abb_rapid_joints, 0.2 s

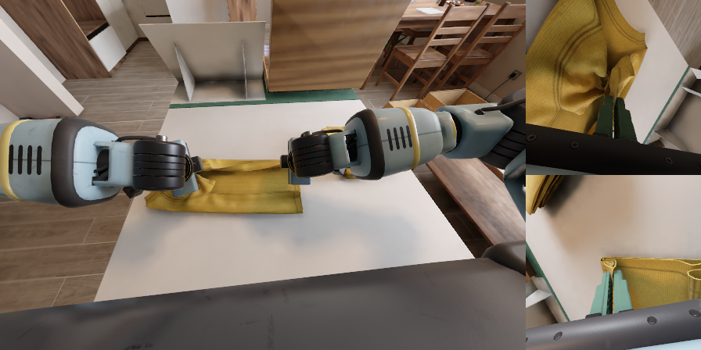R joints 121 34 -105 121 47 -81 10, 528 -128 834, 57 -5 -82, -81 7 -58, 5. L joints 125 38 -104 127 49 -89 17, 510 160 869, 59 14 -79, 77 19 61, 4. Torso joints 354. Base. Head -6 54. Camera 205 -7 1244, 58 -6 -81, -10 -100 0
T_ROB_R: MoveAbsJ [120.7,34.0,-104.8,120.6,46.6,-81.1,9.5], vmax, fine, tool0;
T_ROB_R: g_MoveTo 4.7;
T_ROB_L: MoveAbsJ [124.6,37.6,-103.9,127.2,49.0,-88.7,17.2], vmax, fine, tool0;
T_ROB_L: g_MoveTo 4.3;
Set_torso [353.5];
Set_base [0.0,0.0,0.0];
Set_head [-5.7,54.3];

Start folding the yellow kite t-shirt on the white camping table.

T_ROB_R: MoveAbsJ [119.4,33.5,-106.6,123.6,39.6,-84.0,14.1], vmax, fine, tool0;
T_ROB_R: g_MoveTo 6.5;
T_ROB_L: MoveAbsJ [122.3,34.7,-106.0,129.7,43.2,-95.4,26.2], vmax, fine, tool0;
T_ROB_L: g_MoveTo 5.6;
Set_base [0.1,0.0,0.0];
